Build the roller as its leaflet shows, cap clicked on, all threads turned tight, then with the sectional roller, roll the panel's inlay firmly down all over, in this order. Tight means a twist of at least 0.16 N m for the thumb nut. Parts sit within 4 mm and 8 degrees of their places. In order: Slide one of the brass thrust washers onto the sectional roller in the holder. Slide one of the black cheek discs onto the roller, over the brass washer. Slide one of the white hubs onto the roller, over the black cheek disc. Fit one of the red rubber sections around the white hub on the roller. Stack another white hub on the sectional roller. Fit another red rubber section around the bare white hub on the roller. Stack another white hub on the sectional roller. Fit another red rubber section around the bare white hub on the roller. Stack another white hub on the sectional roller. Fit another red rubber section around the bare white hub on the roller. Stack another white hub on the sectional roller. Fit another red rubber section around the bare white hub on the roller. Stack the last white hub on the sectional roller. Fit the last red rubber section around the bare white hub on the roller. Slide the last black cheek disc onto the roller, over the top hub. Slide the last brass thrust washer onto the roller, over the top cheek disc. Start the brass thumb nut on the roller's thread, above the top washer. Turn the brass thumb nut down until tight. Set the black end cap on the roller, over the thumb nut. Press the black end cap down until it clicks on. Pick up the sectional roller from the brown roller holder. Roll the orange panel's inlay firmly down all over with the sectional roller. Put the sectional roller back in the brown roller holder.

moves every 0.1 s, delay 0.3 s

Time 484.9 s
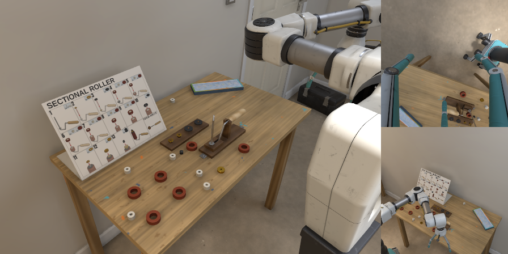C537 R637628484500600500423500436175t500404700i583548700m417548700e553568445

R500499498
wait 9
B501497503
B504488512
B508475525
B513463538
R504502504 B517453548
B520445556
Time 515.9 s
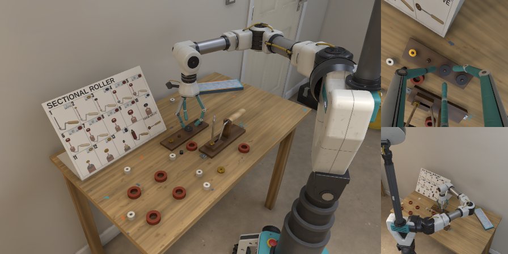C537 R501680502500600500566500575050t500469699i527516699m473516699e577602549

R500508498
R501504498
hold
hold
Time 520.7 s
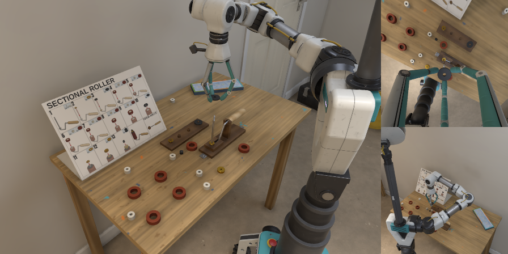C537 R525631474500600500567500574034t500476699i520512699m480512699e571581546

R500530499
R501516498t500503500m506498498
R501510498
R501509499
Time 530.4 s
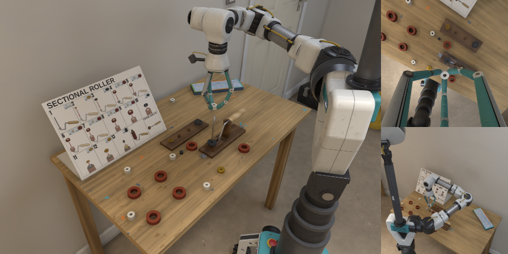C537 R525636470500600500566500575018t500485698i514508699m487507699e568583544

R501499500
R501499499
hold
hold
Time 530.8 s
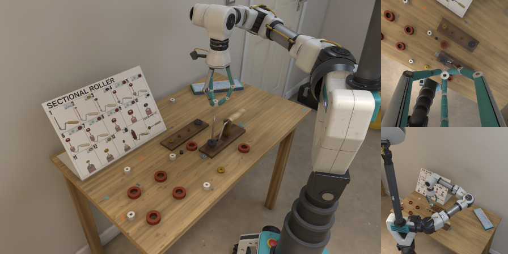C537 R526635473500600500566500575018t500485698i514508699m487507699e571583546

hold
Ri471482486m529483486
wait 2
R501506498
R501513498
R501521498
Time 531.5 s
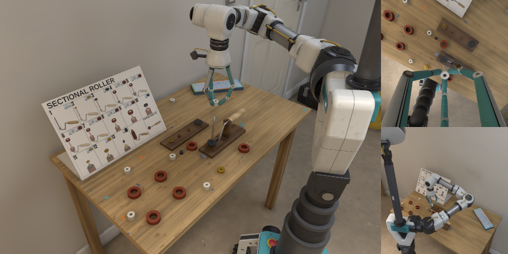C537 R526635474500600500566500575018t500485698i514508699m487507699e571583546

R500523498
R500521498
R501516498
R501512499
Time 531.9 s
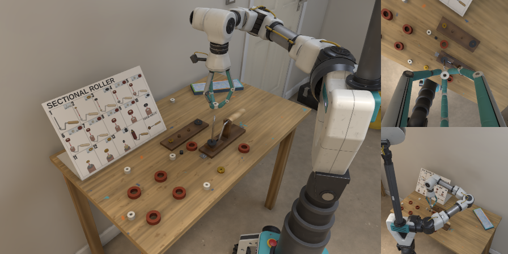C537 R526639473500600500566500575018t500485698i514508699m487507699e571585546

R501509499
R500509499
R500509499
R500512499e505504503
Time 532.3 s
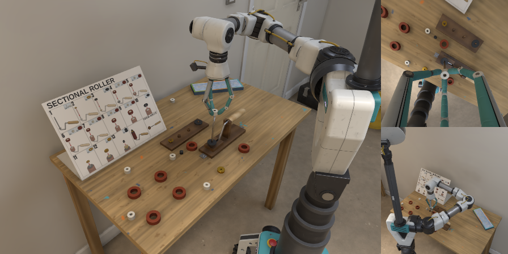C537 R526646473500600500566500575018t500485698i514508699m487507699e571588547

R501515498
R500519498
R500525498
R499533499
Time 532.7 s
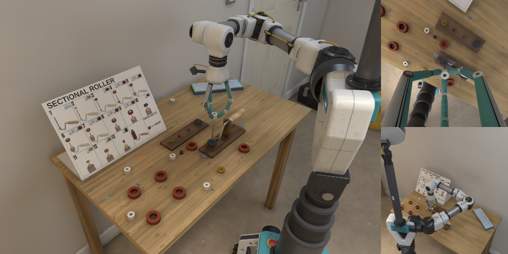C537 R526649473500600500566500575018t500485698i514508699m487507699e572590547

R500540499
R500544499
R500543499
R500537499
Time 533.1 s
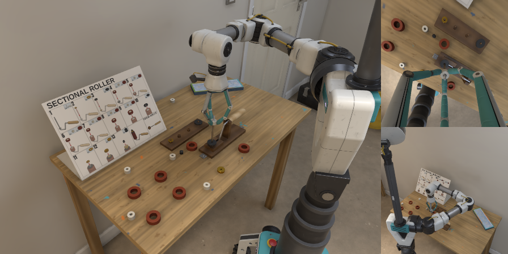C537 R526657473501600500566499575018t500485698i514508699m487507699e572593547

R500529498e504511502
R500519498
R500510498t500516495i477487490m522487490
R500504499t500505498i492495497m508495497
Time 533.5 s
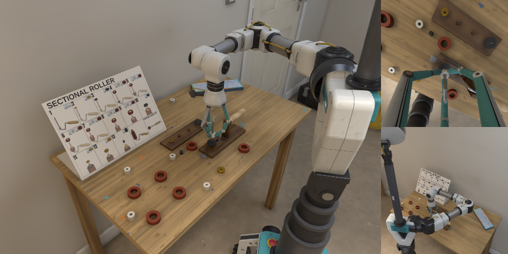C537 R525673473501600500566499575018t500485698i514508699m487507699e572600547

Rt500499500i501500500m499500500
Rt500499500i501500500m499500500
Rt500499500i502501500m499501500
Rt500498500i502501500m498501500
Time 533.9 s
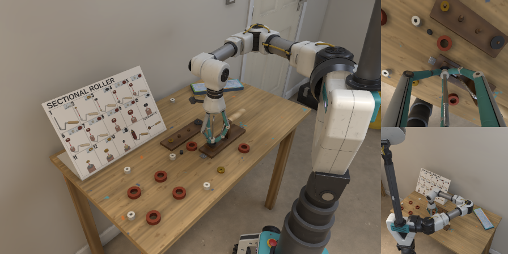C537 R525679473500600500566499575018t500485698i514508699m487508699e572602547

Rt500495500i504502500m494503500
Rt500494501i504502500
hold
hold
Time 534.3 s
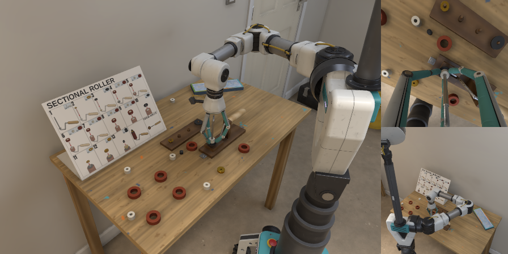C537 R525679473500600500566500575024t500482698i517510699m485509699e572602547

Rt500499500
hold
Rt500499500
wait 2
R501490499
R501479499
R500465498
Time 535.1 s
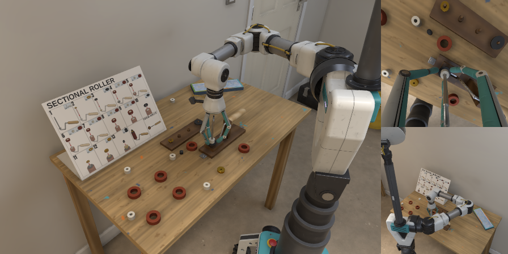C537 R525679473500600500566500575035t500476699i520512699m479512699e572602547

R501456498t500497500i503502500m497502500
R501448498t500491500i508505500m492505500
R503445499500501500500t500488500i511507500m489506500e504474502
R514452500e510478504
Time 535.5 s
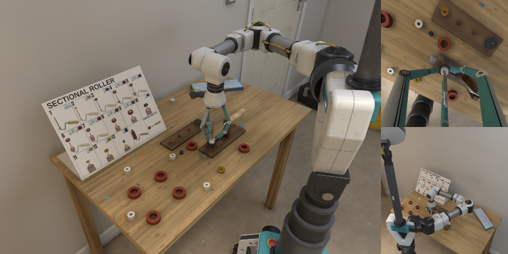C537 R525671473500600500566500575035t500476699i521512699m479512699e573600548

R526467500t500495500
R538494500
R543517501
R546533501
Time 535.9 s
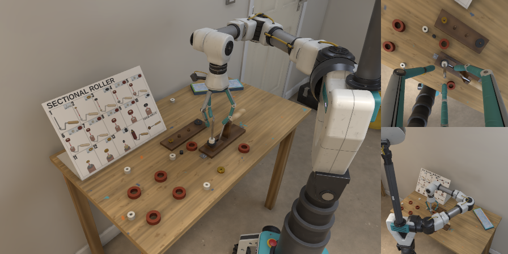C537 R526656473500600500567500574058t500464699i531518699m469518699e573592548

R547538501
R546540501
R542541500
R534540500
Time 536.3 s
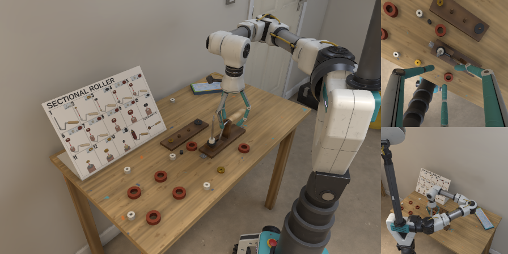C537 R542660474500600500567500574061t500463699i532519699m468518699e581593551

R525536499e523512506
R515529499500500500500
R509522499
R504514499
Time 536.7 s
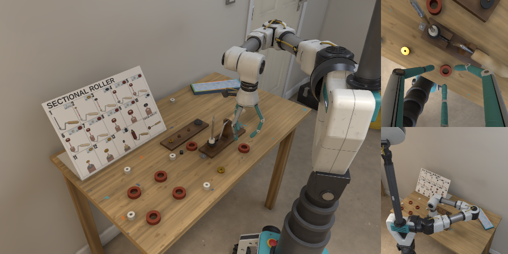C537 R556674475500600500567500574061t500463699i532519699m468518699e591600555

R502508499
hold
R500501498
hold
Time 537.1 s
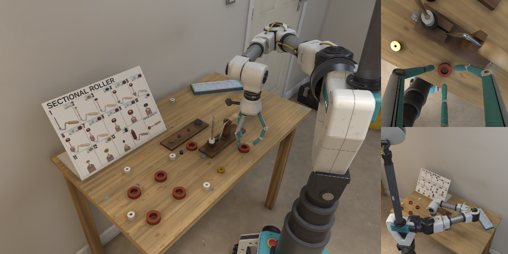C537 R559682475500600500567500574061t500463699i532519699m468518699e594603555

hold
hold
R501503499
R501507499
R501512499
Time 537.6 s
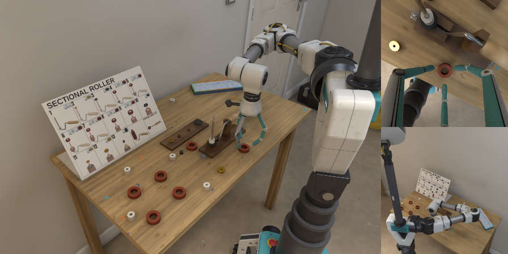C537 R559683475500600500567500574061t500463699i532519699m468518699e594603555

R500514499
R500514499
R500512499
R501508499
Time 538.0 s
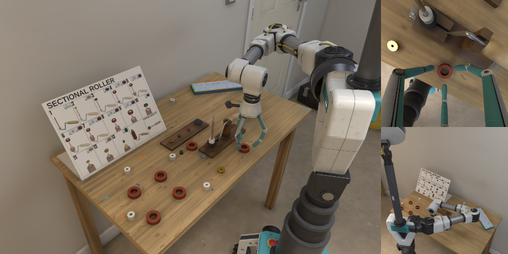C537 R559684475500600500567500574061t500463699i532519699m468518699e594604555

R501505499
hold
hold
hold
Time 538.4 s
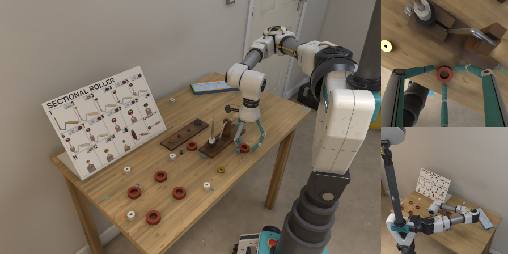C537 R559690475500600500567500574061t500463699i532519699m468518699e594606555

Rt500505500i496497500m505497500
Rt500511500i491494500m510495500
Rt500512500i490494500m510494500
Rt500506500i496497500m504498500
Rt500506498i492496498m509495497
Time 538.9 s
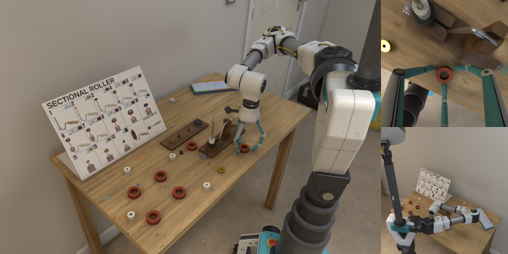C537 R559690475500600500567500574060t500463699i531518699m469518699e595607555

Rt500515495i480489493m521488492
Rt500524492i469482488m531481487
Rm530482488
Rt500522493
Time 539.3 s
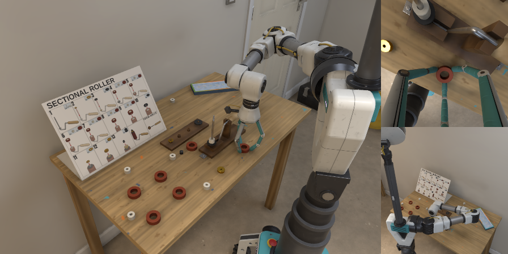C537 R559690475500600500567500574043t500473699i524514699m476514700e595607555

hold
hold
R501493498
R500486498
R498475498
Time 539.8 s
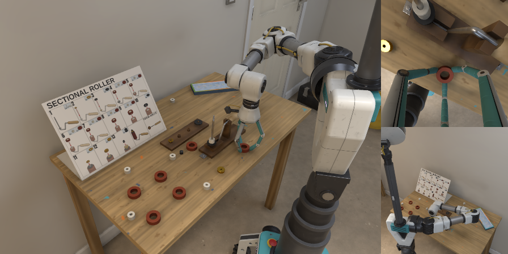C537 R559690475500600500567500574040t500475698i523514699m477514699e595607555

R495466498
R489457498
R481450498e491478499
R474447498e485476497
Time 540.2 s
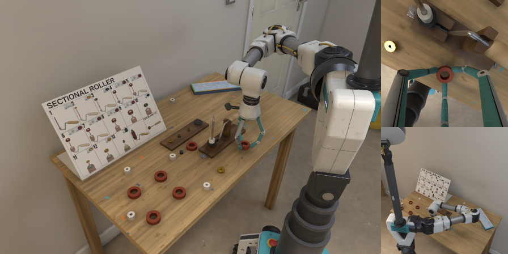C537 R558685475500600500567500574040t500475698i523514699m477514699e594605555

R470447497e482476496
R468448496
R467449497
R466449497
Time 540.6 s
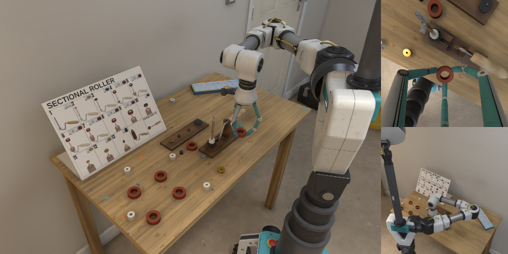C537 R553671475500600500567500574040t500475698i523514699m477514699e590598554

R466451497
R467459497
R469468497
R475479497
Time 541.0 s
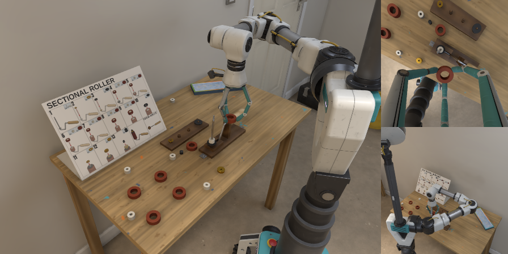C537 R541653474500600500567500574040t500475698i523514699m477514699e582591552

R480487497
R487494498500500500500t500521494i469483488e496495497
R492497498e499497499
hold
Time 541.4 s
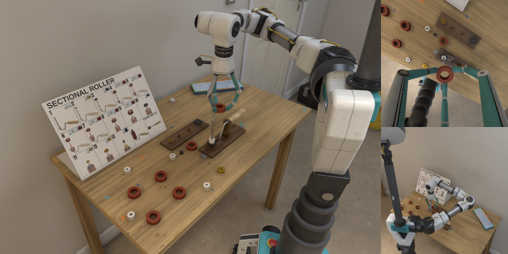C537 R529641473500600500567500574040t500475698i523514699m477514699e574586548

R499499499
hold
hold
hold
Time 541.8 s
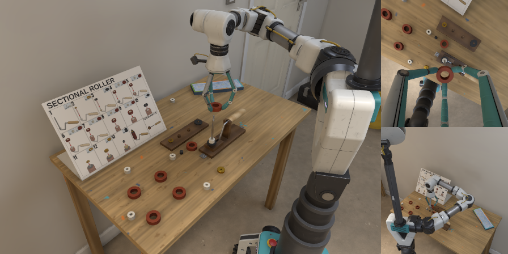C537 R526640473500600500567500574040t500475698i523514699m477514699e572585547

R499505498
R497511498501500500500
R497519498
R498524498m531483488
R500530498
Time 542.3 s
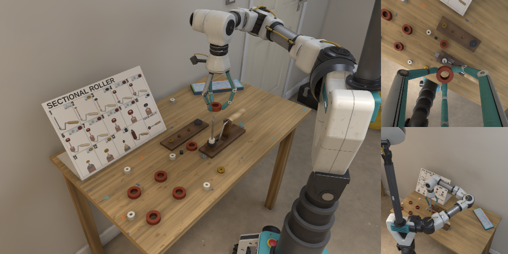C537 R526640473500600500567500574040t500475698i523514699m477514699e572585547

R501535498500500501500
R501541499
R501546499
R501545499
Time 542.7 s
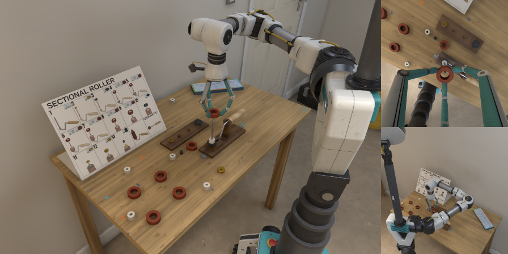C537 R525648473501600500567499574040t500475698i523514699m477514699e571589547

R501542499e505517502
R501535498
R501530499
R501524499
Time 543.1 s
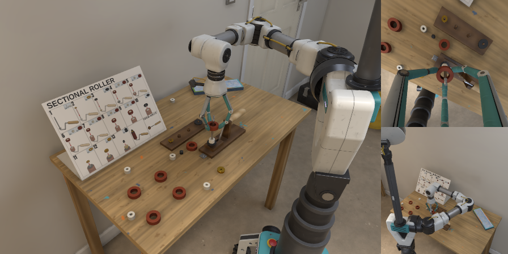C537 R525661473500600500567500574040t500475698i523514699m477514699e572596547

R500519499
R500512499
R500508498t500515496i476486491m523487492
Rt500505499i492495498m508496498
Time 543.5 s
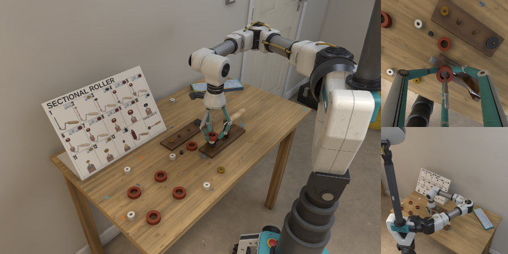C537 R525674473500600500567500574040t500475698i523514699m477514699e572601547

Rt500499500i501500500m499500500
Rt500499500i501501500m499500500
Rt500498500i501501500m499501500
Rt500498500i501501500m499501500
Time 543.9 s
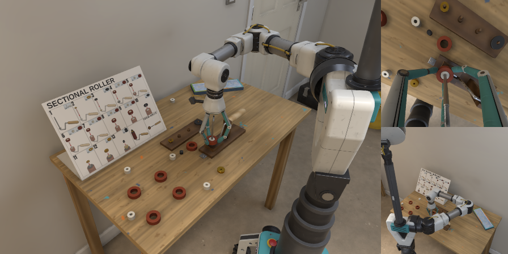C537 R525679473500600500567500574041t500474698i524514699m477514699e572602547

Rt500496500i503502500m497502500
Rt500497500
Rm497501500
Rt500498500i502500500
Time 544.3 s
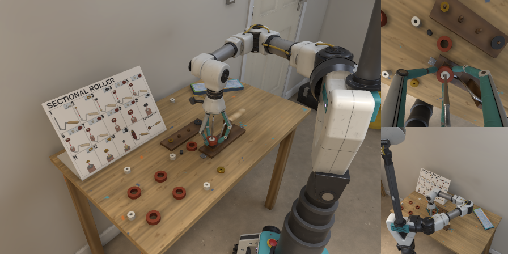C537 R525679473500600500567500574046t500471698i526516699m475516699e572602547

Rt500498501m498500500
Rt500497501
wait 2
R501489499
R501478499
R501463499500502500500
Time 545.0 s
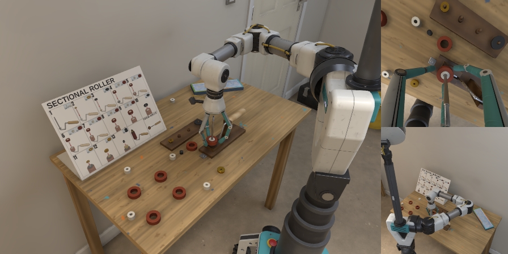C537 R525679473500600500567500574055t500466699i529517699m471517699e572602547

R501454499500505500500t500502500i498499500m501499500
R500445499500509500500t500505500i496498500m503498500e501474500
R498442498500513499500
R486454493500515499500t500505500i496498500m503498500
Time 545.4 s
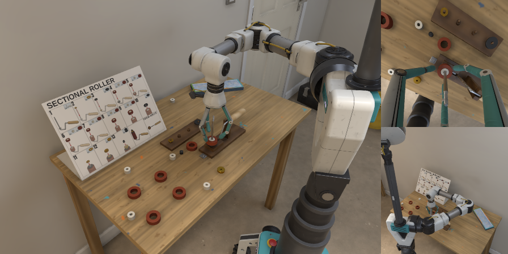C537 R525671473500600500568500573055t500466699i529517699m471517699e572600547

R472474489500516499500t500504500i497498500m503498500
R460502486500516500500m503498500
R455522485500516500500t500503500i496498500m503498500
R455536484500516500500t500509498i489494498m511494498
